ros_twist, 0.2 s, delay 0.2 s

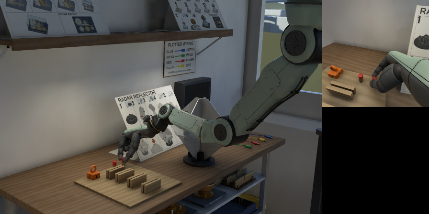R 481 -605 50, 44 24 -87, 50 -86 2, 1, tips 19 41 148, 22 69 150, 8 53 78, -13 50 70. Base. Camera 745 990 651, -25 -94 -23, -97 25 2

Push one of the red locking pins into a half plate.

twist: {linear: {x: 0.000, y: -0.003, z: 0.017}, angular: {x: 0.00, y: 0.00, z: 0.00}}
gripper: {position: 0.000}
thumb: {thumb_x: 0.000, thumb_y: 0.000, thumb_z: 0.000}
index: {index_x: 0.000, index_y: 0.000, index_z: 0.000}
middle: {middle_x: 0.000, middle_y: 0.000, middle_z: 0.000}
ring: {ring_x: 0.000, ring_y: 0.000, ring_z: 0.000}
cmd_vel: {linear: {x: 0.000, y: 0.000}, angular: {z: 0.00}}
